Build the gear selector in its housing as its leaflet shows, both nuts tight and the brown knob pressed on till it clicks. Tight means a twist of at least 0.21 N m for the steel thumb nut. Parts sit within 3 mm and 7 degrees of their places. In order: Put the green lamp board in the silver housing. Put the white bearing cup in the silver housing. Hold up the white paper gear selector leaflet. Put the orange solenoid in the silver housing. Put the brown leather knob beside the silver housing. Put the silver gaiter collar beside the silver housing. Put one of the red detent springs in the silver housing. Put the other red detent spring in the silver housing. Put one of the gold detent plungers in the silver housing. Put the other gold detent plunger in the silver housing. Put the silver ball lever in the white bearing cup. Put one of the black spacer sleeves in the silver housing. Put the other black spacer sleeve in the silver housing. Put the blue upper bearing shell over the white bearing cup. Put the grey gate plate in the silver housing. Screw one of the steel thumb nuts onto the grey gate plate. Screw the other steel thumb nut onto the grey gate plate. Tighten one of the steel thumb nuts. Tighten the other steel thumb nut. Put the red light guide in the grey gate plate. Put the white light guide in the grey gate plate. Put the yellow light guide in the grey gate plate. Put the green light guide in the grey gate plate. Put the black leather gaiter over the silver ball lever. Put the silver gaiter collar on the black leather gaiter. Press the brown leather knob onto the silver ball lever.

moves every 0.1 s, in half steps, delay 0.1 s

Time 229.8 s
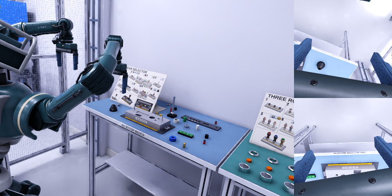C518 R463568482500600501412499547110e461540411 L394555526500600500412500547110e321518518

hold
R500498500 L500498500
R500490500e500490500 L500490500e500490500
R500478500e500478500 L500480500e500478500
R500468500e500468500 L500470500e500468500
R500462500e500462500 L500460500e500462500
R500454500e499456502 L500452500e501458498
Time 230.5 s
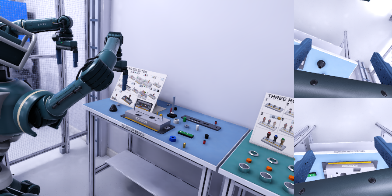C518 R463563482500600501412499547110e461535411 L394551526500600500412500547110e321514518

R500448500e497454503 L500448500e503458500
R500454500e499458502 L500454500e501460498
R500460500e500460500 L500460500e500460500
R500462500e500460500 L500462500e500460500
R500458500e500458500 L500458500e500460500
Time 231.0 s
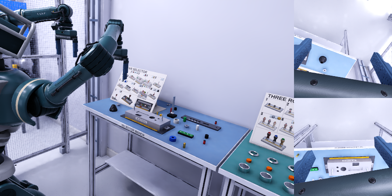C518 R463551482500600500412499547110e461524412 L394538526500600500412500547110e322503518

R500462500e500460500 L500462500e500460500
R500460500e500460500 L500460500e500460500
R500462500e500460500 L500462500e500460500
R500460500e500460500 L500460500e500460500
R500460500e500460500 L500460500e500460500
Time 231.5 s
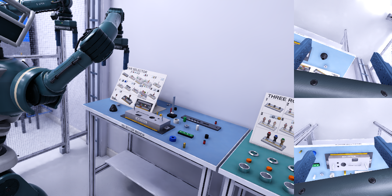C518 R463540482500600501412499547110e461512412 L394527526500600500412500547110e322491518

R500460500e500460500 L500460500e500460500
R500460500e500460500 L500460500e500460500
R500458500e500460500 L500458500e500460500
R500464500e501462498 L500464500e500460500
R500464500e500462500 L500464500e500460500
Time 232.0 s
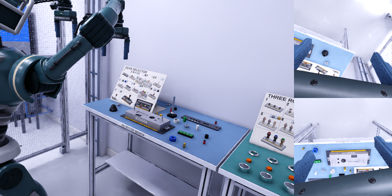C518 R463528482500600501412499547110e461501412 L394515526500600500412500547110e322480518

R500460500e500460500 L500460500e500460500
R500458500e500458500 L500458500e500460500
R500460500e500460500 L500460500e500460500
R500464500e501462498 L500464500e499460502
R500468500e504464498 L500468500e497460503
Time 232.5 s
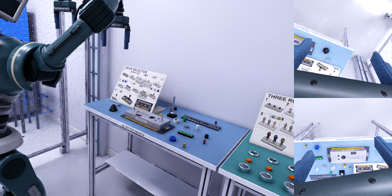C518 R463517482500600501412499547110e461490412 L394504526500600500412500547110e322469518

R500476500e504470498 L500476500e497464503
R500486500e501482498 L500486500e499478502
hold
hold
hold
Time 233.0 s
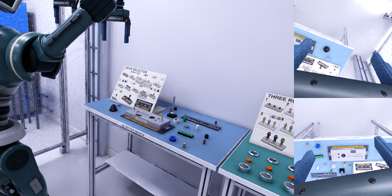C518 R463512482500600500412499547110e461484411 L394499526500600500412500547110e321462519

B501498499
B504494497
B507489495
B510485493
B512481491
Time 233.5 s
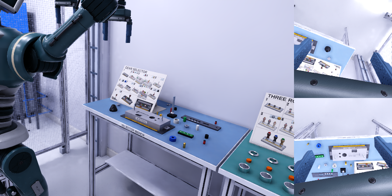C518 R466512481500600501412500548110e464484411 L397499526501600500412500547110e325462519

B515476488
B517472486
B519470485
B521467485
B522465484
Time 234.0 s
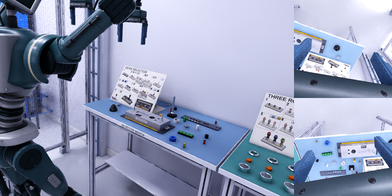C518 R484512476500600501415499552110e478484406 L417499524500600500414500552110e344462521

B522464483
B523464482
B523463482
B523464482
B522465483
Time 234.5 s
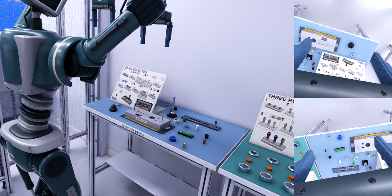C518 R509512468500600501418499558110e498484399 L446499521500600500418500557110e372462522

B521466484
B519469485
B517472486
B515476488
B513479490
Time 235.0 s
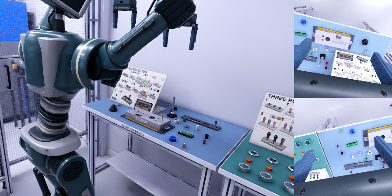C518 R531512459500600501422499562110e516484391 L471499515500600500422500562110e398462521

B511484492
B508488494
B505493497
hold
hold
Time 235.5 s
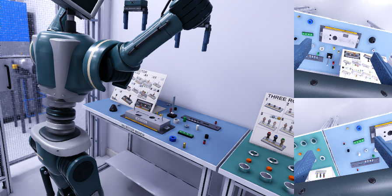C518 R541512455500600501424499565110e524484387 L483499513500600500423500564110e409462521

hold
hold
hold
hold
R501500498500502500500
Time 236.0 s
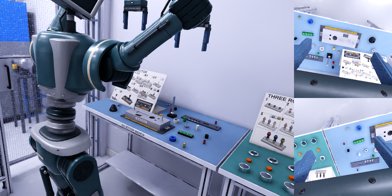C518 R540512455500600501424499565110e524484387 L482499513500600500423500564110e409462521

R503502495500504500500
R505504489502508501500
R508506484502514501500e495508484
R511508479503518499500e492508480
R513510475504522500500e493512474
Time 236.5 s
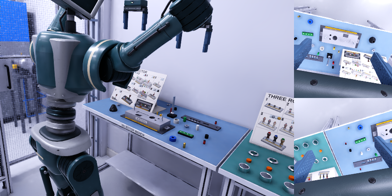C518 R542513453499600502428498569110e524485385 L482499513500600500423500564110e409462521

R516514470504526502500e494518472
R516518468503530504500e493522470
R516524465504534505500e494526468
R516528465506536505500e494530463
R513532466506536505500e495534466
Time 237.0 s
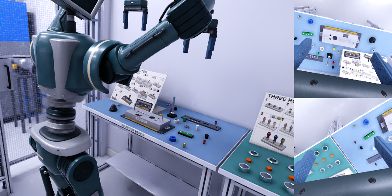C518 R546517445498600506449494586110e522491377 L482499513500600500423500564110e409462521

R512536468505536507500e497540467
R510542471504536509500e499544470
R508546480505538512500e502546474
R505550487504538513500e505550478
R499552493504534513500e507552481
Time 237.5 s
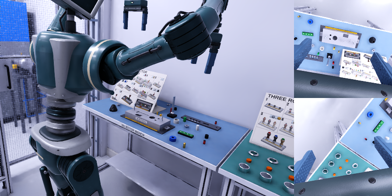C518 R549528437493599513483486598110e521502368 L482499513500600500423500564110e409462521

R496556500503532515500e511554488
R493556510502532514500e514554494
R488554519500528513500e519552503
R484550528499526515500e521552506
R480546535497524514500e525548513
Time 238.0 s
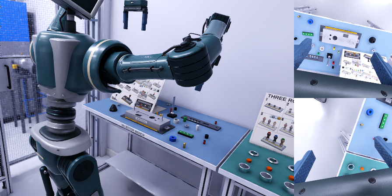C518 R548543438485597519516483597110e525517365 L482499513500600500423500564110e409462521

R477542540496520512500e529542522
R475540544495518509500e528534524
R473534544494518508500e528528528
R471528544493516505500
R469524543492514503500e527518534
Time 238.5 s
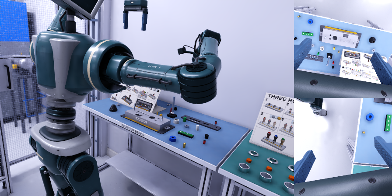C518 R541555449478596519537490592110e532528371 L482499513500600500423500564110e409462521

R470522541491512500500e526506536 Le499498502
R470518536490512497500e523498539
R470516536488514494500e525490540 Le500502500
R474514529488512494500e519484537
R479510523490512493500e516486531
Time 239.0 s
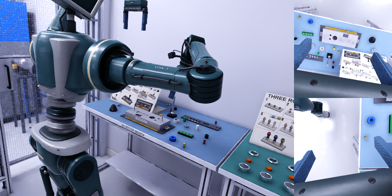C518 R534560460482597512548498588110e540529381 L482499513500600500423500564110e409462521

R481508519491512491500e514484530
R484508514491510491500e511482526
R487506511491510491500e510480521
R491504509494510490500e506478519
R493502505494510490500e504476513
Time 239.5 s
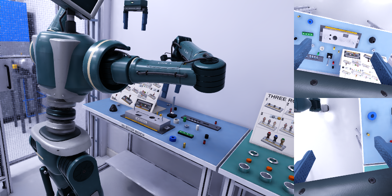C518 R529563465491599505557501582110e543524389 L482499513500600500423500564110e409462521

R495502502496508491500e502480514
R496502503496506494500
R499502502496506494500
R500502500e499486506
R498502499499502497500
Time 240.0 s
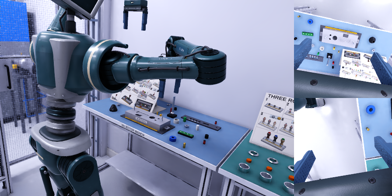C518 R528563466499600501564500577110e544520393 L482499513500600500423500564110e409462521

hold
R500500500
hold
hold
hold
E509507
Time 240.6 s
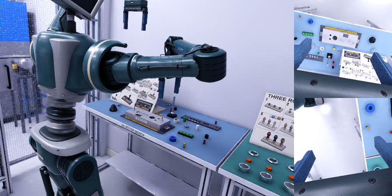C518 R527564466500600500564500577110e544518393 L482499513500600500423500564110e409462521

E532524
E561546
E580560
E578559
E554541
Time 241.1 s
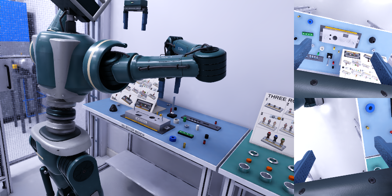C518 R527564466500600500564500577110e544518393 L482499513500600500423500564110e409462521

hold
hold
hold
hold
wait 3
B506500500
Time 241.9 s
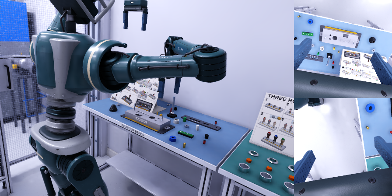C518 R527564466500600500564500577110e544518393 L482499513500600500423500564110e409462521

B517500500
B530500500
B542500500
B552500500
B558500500
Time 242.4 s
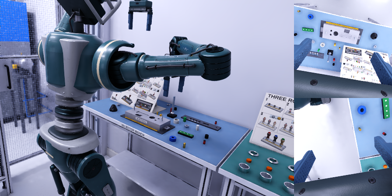C518 R535564475500600501564499577110e552518402 L490499522501600500423500564110e417462530

B561500500
B561500500
B558500500
B553500500
B544500500
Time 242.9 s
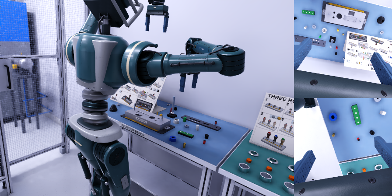C518 R557564500500600500564500577110e573518427 L511499547500600500423500564110e438462555

B534500500
B522500500
B509500500
hold
hold
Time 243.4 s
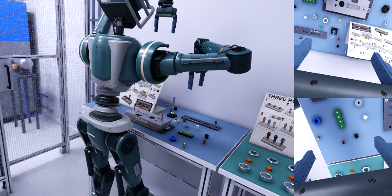C518 R567564513500600500564500577110e584518440 L522499560500600500423500564110e449462568

hold
hold
hold
hold
hold
